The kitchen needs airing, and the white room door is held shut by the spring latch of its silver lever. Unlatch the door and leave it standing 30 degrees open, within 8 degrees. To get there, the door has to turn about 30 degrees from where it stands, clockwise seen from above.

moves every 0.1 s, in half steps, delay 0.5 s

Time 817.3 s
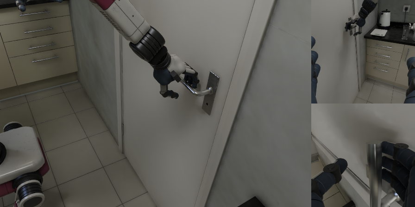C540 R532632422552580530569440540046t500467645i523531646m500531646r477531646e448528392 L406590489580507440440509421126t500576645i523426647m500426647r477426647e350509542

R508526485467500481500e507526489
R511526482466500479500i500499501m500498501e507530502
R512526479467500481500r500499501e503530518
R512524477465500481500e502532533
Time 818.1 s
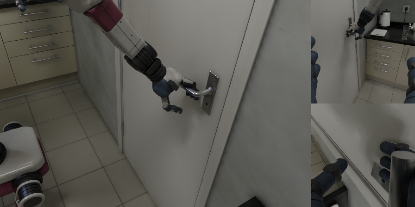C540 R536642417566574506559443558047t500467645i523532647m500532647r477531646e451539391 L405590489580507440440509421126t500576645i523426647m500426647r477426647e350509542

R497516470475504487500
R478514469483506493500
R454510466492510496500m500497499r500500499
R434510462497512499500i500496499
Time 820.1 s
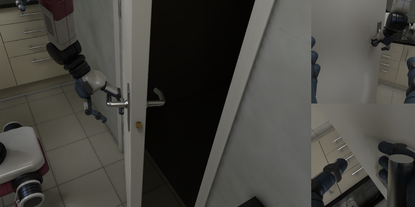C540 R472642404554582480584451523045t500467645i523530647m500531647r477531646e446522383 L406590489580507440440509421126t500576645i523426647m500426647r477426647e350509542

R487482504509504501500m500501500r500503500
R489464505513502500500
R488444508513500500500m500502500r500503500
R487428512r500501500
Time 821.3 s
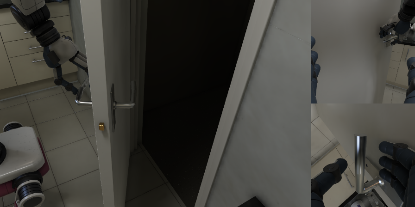C540 R454617409550585486587451509046t500467645i523531647m500531647r477531647e435502373 L406590489580507440440509421126t500576645i523426647m500426647r477426647e350509542

Ri500501500
R494492508t500491500i500509500m500509500r500509500
R487478519t500486500i500514500m500514500r500514500
R477462534
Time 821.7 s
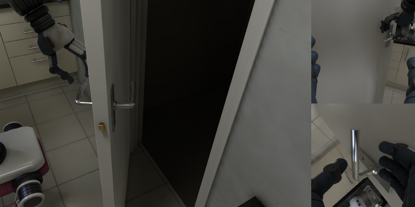C540 R453612410550585485587451509046t500467645i523531647m500531647r477531647e431498373 L406590489580507440440509421126t500576645i523426647m500426647r477426647e350509542

R468450545
R463444549e467466523
R465446549e469470520
R471454540e472476517
R478466532e478482511
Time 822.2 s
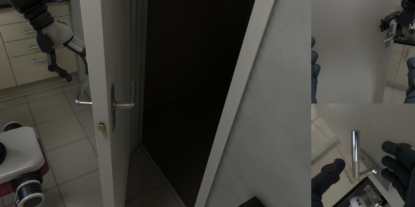C540 R451609413550585485587451509063t500459645i523540647m500540647r477540647e428495375 L406590489580507440440509421126t500576645i523426647m500426647r477426647e350509542

R487478519e487490506
R494492508e494496502
hold
hold
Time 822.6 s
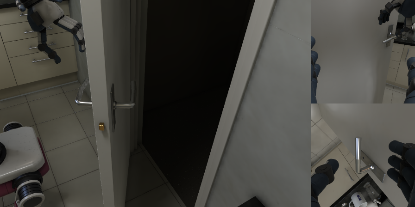C540 R444598423550585485586451509073t500454645i523544647m500545647r477545647e421488380 L406590489580507440440509421126t500576645i523426647m500426647r477426647e350509542

hold
hold
hold
hold
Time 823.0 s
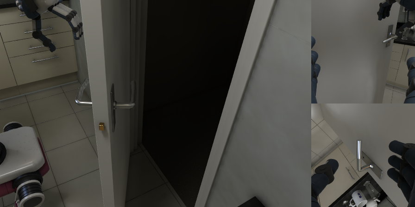C540 R441594426550585485587451509073t500454645i523544647m500545647r477545647e419487380 L406590489580507440440509421126t500576645i523426647m500426647r477426647e350509542

hold
hold
hold
hold
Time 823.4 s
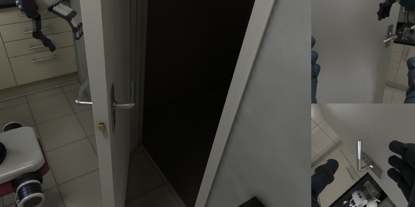C540 R441594426550585485587451509073t500454645i523544647m500545647r477545647e419487380 L406590489580507440440509421126t500576645i523426647m500426647r477426647e350509542

hold
hold
hold
hold
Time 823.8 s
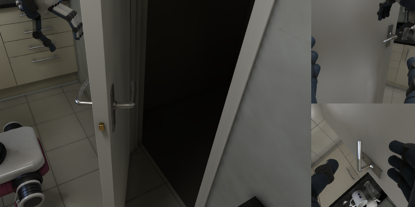C540 R441594426550585485587451509073t500454645i523544647m500545647r477545647e419487380 L406590489580507440440509421126t500576645i523426647m500426647r477426647e350509542

done
